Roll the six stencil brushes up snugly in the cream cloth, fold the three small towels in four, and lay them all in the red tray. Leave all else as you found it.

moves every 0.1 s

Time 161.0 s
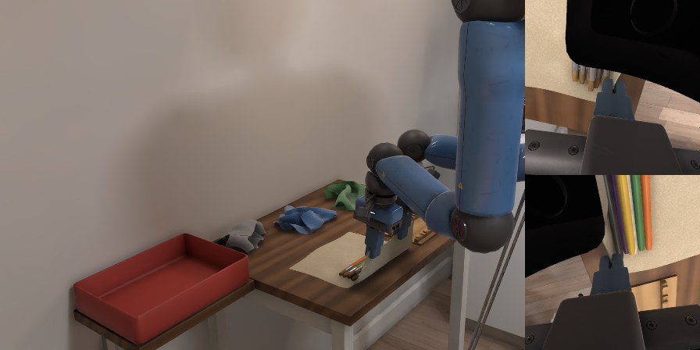C519 R573661585490599509428487568002e655607561 L552661562490599510572514432002e583607482

R492500507494500494500 L493500507494500494500
R493500507494500494500 L493500507493500494500
R493499507493500494500 L493500507493500494500
R493499507493500493500 L493499507494500494500
R493500507494500493500 L493499507494500493500
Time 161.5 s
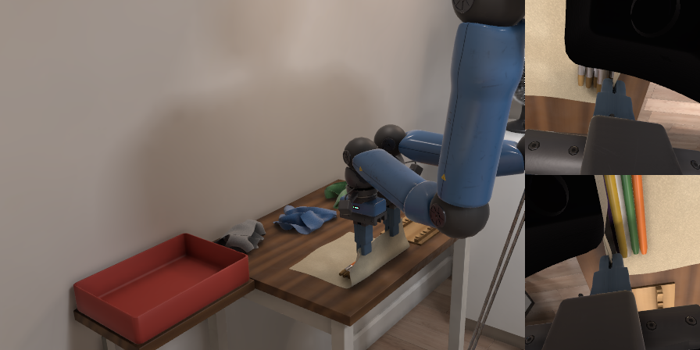C519 R568661589504600496428506569002e642605566 L548661566504600496572495431002e577606495

R494500506494500494500 L493500507494500493500
R494500506494500494500 L494501506494500494500
R494502505495500494500 L494502506494500495500
R495503505495500494500 L494503506495500495500
R495504505494500494500 L495503505495500494500
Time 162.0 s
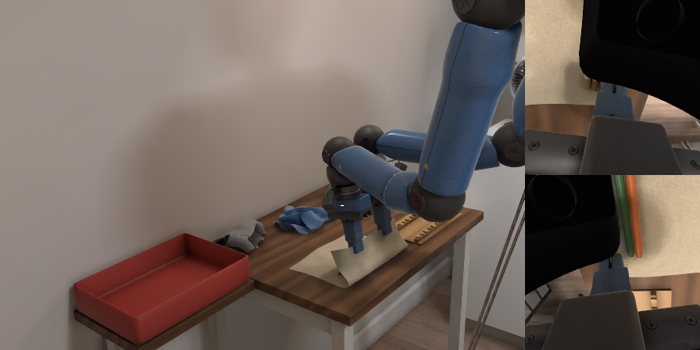C519 R565662592515598486429520567002e630602571 L545662569514598486571480432002e571603507

R494504505494500495500 L495504505494500494500
R495504505495500495500 L495505505494500494500
R495505505495500494500 L495505505495500494500
R495505505495500495500 L496504504495500495500
R497502503497500497500 L497502502
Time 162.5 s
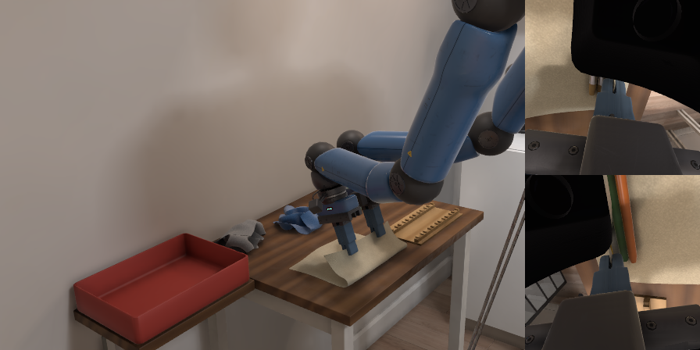C519 R562665595526593475432536564002e619597578 L542665572526593475567464436002e564599517

hold
L501499500500500500500
hold
L500500500
hold
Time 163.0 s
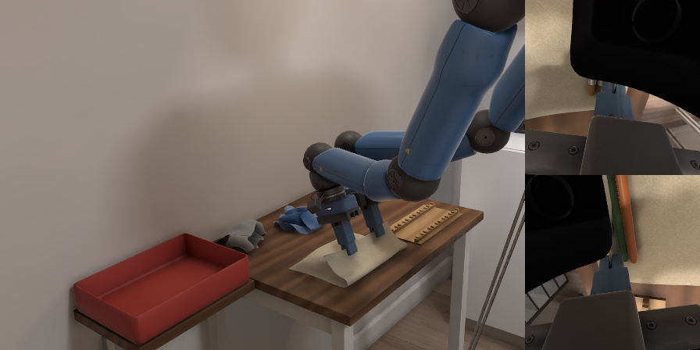C519 R562665595527593474433537564002e618596578 L542665572527593474567463436002e563598518

hold
hold
hold
hold
hold
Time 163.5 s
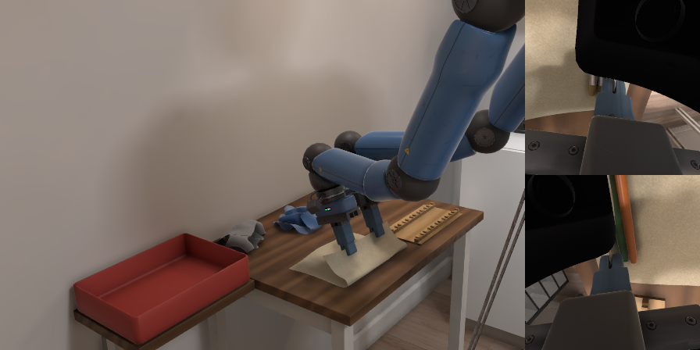C519 R562665595527593474433537564002e618596578 L541665572527593474567463436002e563598518

hold
hold
R498502502498500499500 L498502502499500499500
R496504504497500498500 L497504504498500497500
R495505505497500497500 L496504505497500497500
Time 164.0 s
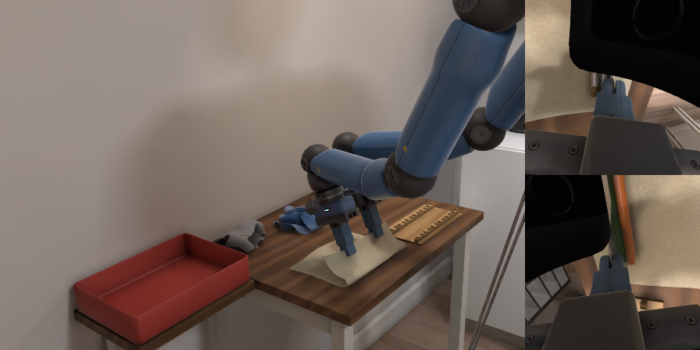C519 R561666596528592472433540563002e616594580 L541666573528592472566460436002e562597521

R495505505497500497500 L495504505497500497500
R495504505497500497500 L495504505497500497500
R496504504498500498500 L497504504497499498500
R497503503499500498500 L498504503
R497504503 L498504503500500499500
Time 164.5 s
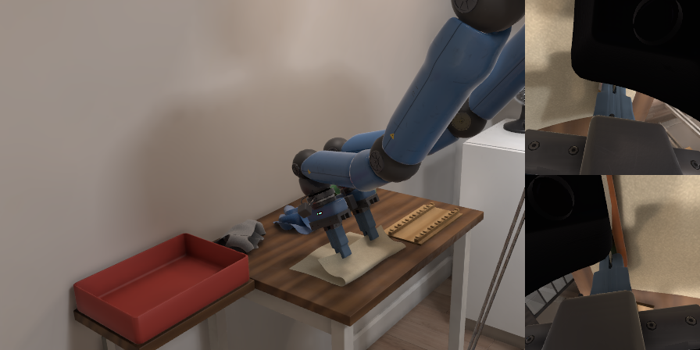C519 R559668598533589468435546561002e607588585 L539668576532589468565454439002e557591528

R497504503 L498504503
R497504502499500500500 L498504503499500500500
R497504502 L498504503499500500500
R497504502 L499503503
L500502501
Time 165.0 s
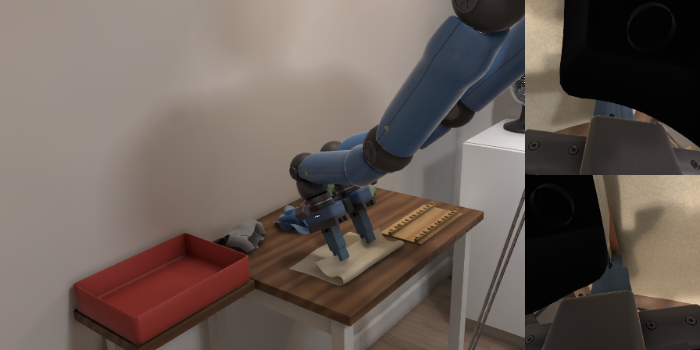C519 R557671599533588467436547560002e602582588 L538670577533588467564453439002e555588532

hold
hold
hold
hold
hold
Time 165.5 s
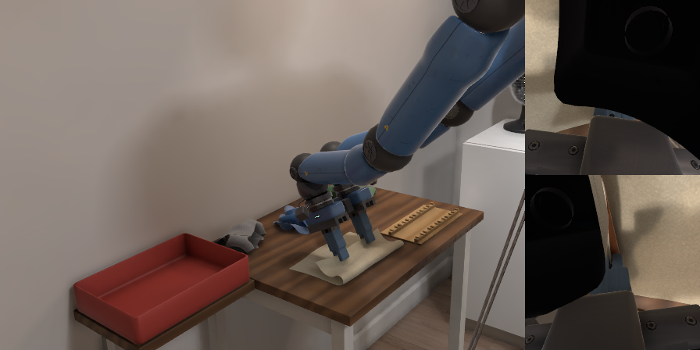C519 R557671600533588467435547560002e602582588 L538671577533589467564454439002e555588532

hold
hold
hold
hold
hold
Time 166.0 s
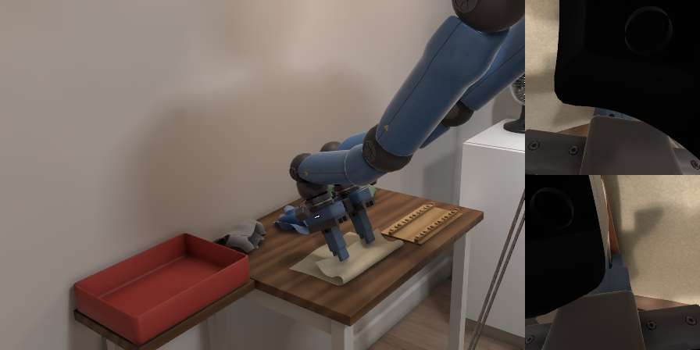C519 R557671600533588467435547560002e602582588 L538671577533589467564454439002e555588532

L500500500
hold
R500500501 L499500501
R498501502501501501500 L498501502501500501500
R497501503503501502500 L498501503502500502500
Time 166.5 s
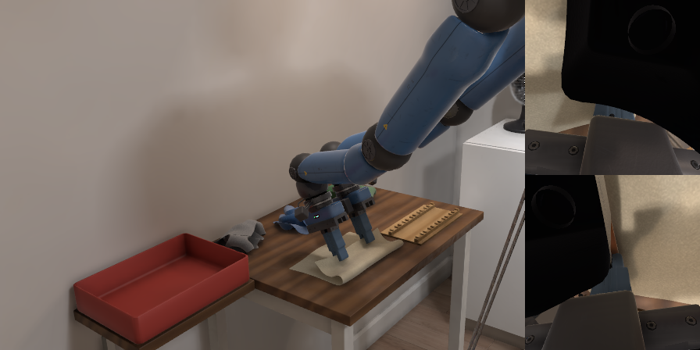C519 R557671600533589467435547561002e601582588 L537671578533589468565454439002e554587533

R498501503503500502500 L499501502502500502500
R499500502 L499501502
R499500501501500501500 L500500501501500501500
hold
L500500500
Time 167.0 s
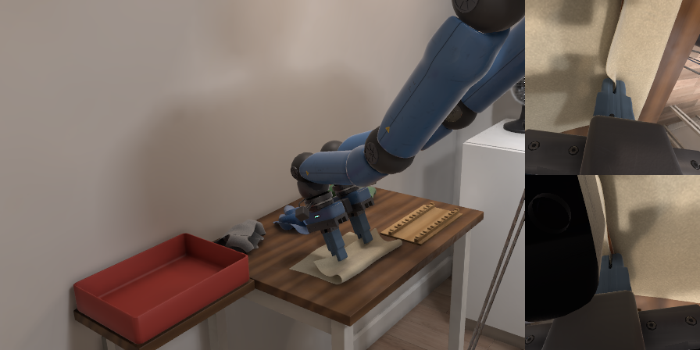C519 R556671601530591470434542563002e603584587 L537671579530591470566458438002e555589531

hold
hold
R501500500500500500510 L500500500500501500510
R500500500500500500514 L500500500500501500514
L500500500500500500500
